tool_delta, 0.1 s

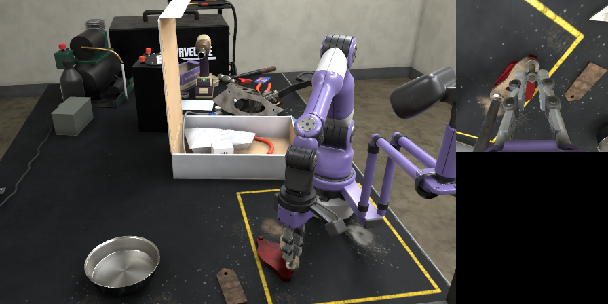R 125 575 653, 0 100 0, -74 0 -68, 13. Camera 658, 0 48 88, 100 0 0

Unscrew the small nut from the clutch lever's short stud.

R500500500500500442497
